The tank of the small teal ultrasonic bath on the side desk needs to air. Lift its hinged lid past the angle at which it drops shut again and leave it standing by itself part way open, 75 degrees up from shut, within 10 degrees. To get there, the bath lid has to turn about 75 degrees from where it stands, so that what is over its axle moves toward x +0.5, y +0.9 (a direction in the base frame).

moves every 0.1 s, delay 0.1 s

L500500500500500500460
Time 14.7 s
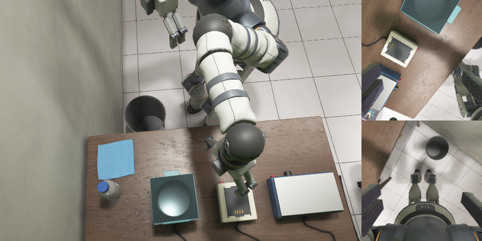C569 R487653377500600500441500580120e462620435 L527673285500600500440500580120e517627351

L498502502501498502460
L495506505502495505460
L490511509503491508500
L487514512504488511460
L485516513505486513460
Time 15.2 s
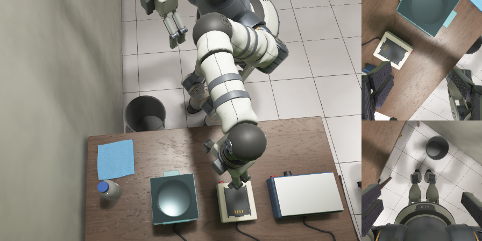C569 R487653377500600500441500580120e462620435 L524676287493600502435494575082e517627351

L485517513506486515461
L484517513506486515500
L484517513505486514500
L484517513505485513500e496502506
L485518512505486514500e495503504
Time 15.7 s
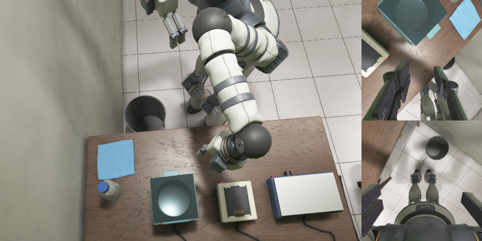C569 R487653377500600500441500580120e462620435 L517684293469595506423471557040e517626354

L485518511506486514500
L485518510506486514500
L485519511506486513500
L484519510505486514500
L484519509505486514500
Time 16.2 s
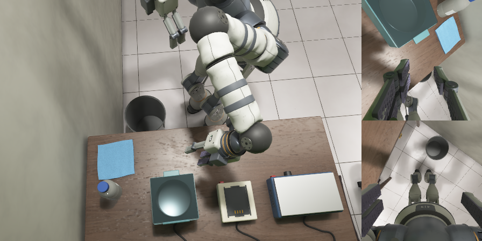C569 R487653377500600500441500580120e462620435 L510693298447585505421449535040e515627356

L485519508505485514500
L486519507505485513500
L486520507506486514500e496506495
L486520505506486514500
L486521503505486514500
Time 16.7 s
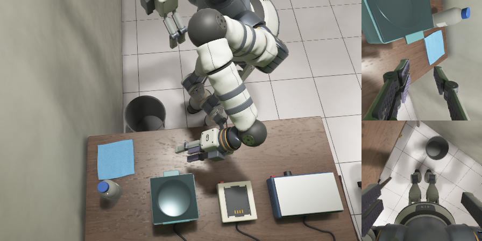C569 R487653377500600500441500581120e462620435 L502703302429570497430430512040e514628355

L487520501505486513500
L489520499505487512500
L491518498504489511500
L493514497503491509500
L496508498502494505500
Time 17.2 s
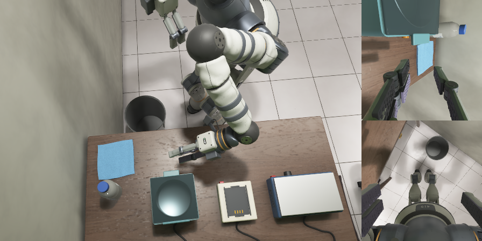C569 R487653377500600500441500580120e462620435 L497712302418555485445417493040e513632348

hold
L500501500
hold
hold
L498502494
L496504487
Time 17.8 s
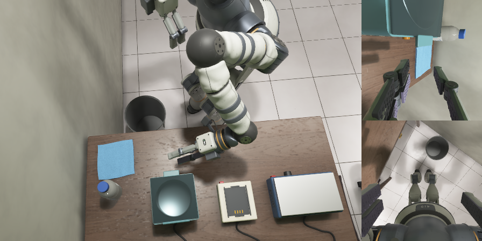C569 R487653377500600500441500580120e462620435 L496713301417553483448415489040e513633346

L493504480
L492500479e499507492
L494494485501500501500
L497486491502499502500
L500476495504497504500
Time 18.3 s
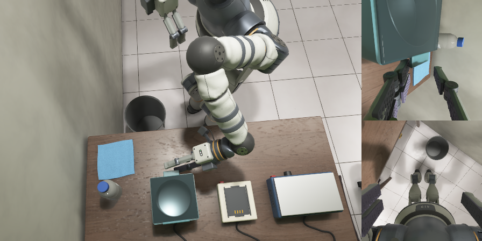C569 R487653377500600500441500580120e462620435 L493713294417553484448415489040e513635343

L502465493506495506500
L503457488509493509500
L504450481512492511500e520479503
L504449472513492512500e514489498
L505451466513493512500e507499491
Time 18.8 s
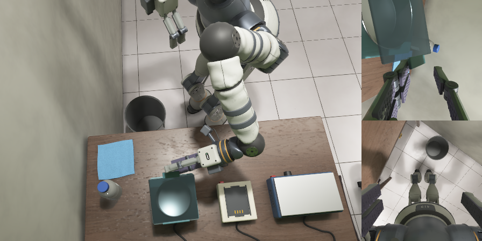C569 R487653377500600500441500580120e462620435 L495695288412545482461412472040e521627345

L505458460513493511500e508504482
L506463457513494511500e515503476
L506475460511495510500e519503474
L506482464509495509500e519504475
L505488472507496507500e515504480
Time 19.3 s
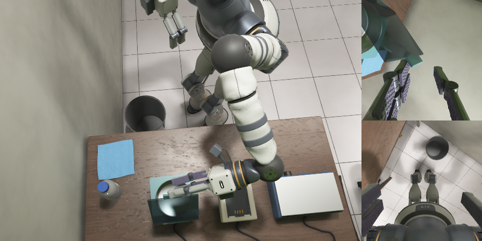C569 R487654377500600500441500581120e462620435 L497678270408534482478415451040e527627337

L503493480505497505500
L501498492
L500500500
hold
hold
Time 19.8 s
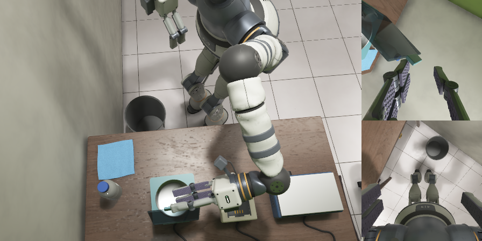C569 R487653377500600500441500580120e462620435 L498675264406530481485417446040e531628331

hold
L505498504500500500540
L512496508500500500540
L519493514500500500540
L522493517500500500540
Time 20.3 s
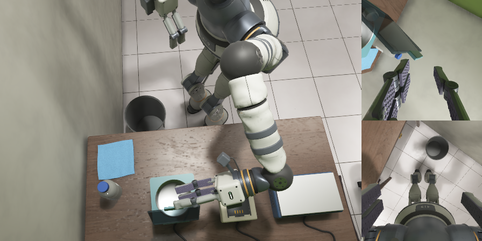C569 R487653377500600500441500580120e462620435 L501674266406529481485417446040e532626332

L521493520500500500540e505490510
L519494520500501500540e503492509
L514495517500501500540
L511496513500501500536
L506498508
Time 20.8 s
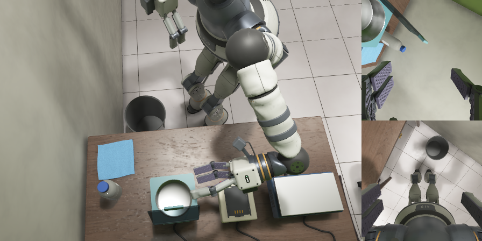C569 R487653377500600500441500580120e462620435 L510671275406529481485417446104e534622337

hold
hold
hold
hold
hold
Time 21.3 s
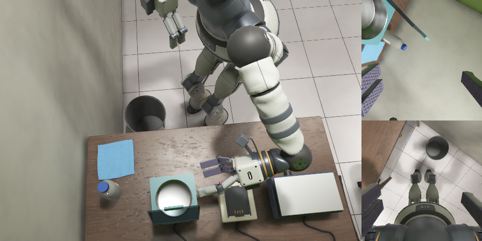C569 R487653377500600500441500580120e462620435 L511671276406529481485417446120e535621338

hold
hold
hold
hold
hold
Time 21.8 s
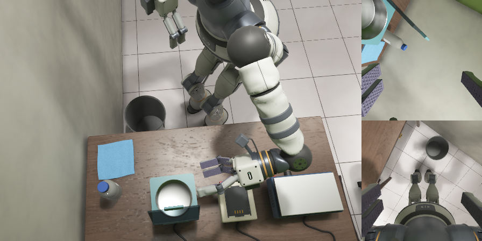C569 R487653377500600500441500580120e462620435 L511671276406529481485417446120e535621338

done
